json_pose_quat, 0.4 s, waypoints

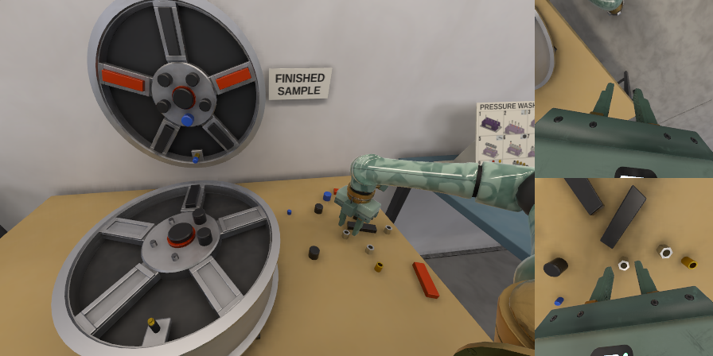R 429 -493 48, 1 0 -100, -99 -11 -1, 38. L 385 423 269, -1 0 -100, -28 96 0, 35. Base. Head -32 34. Camera 186 -46 528, 71 -44 -56, -52 -85 0
{"right": {"position": [0.429, -0.493, 0.048], "rotation": [0.003, -0.744, 0.668, -0.002], "gripper": 0.038}, "left": {"position": [0.385, 0.423, 0.269], "rotation": [0.003, 0.139, -0.990, 0.000], "gripper": 0.035}, "base": [0.000, 0.000, 0.000], "head": [-0.553, 0.593]}

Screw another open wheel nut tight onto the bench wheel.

{"right": {"position": [0.430, -0.493, 0.025]}, "left": {"position": [0.385, 0.422, 0.269]}, "base": [0.000, 0.000, 0.001]}
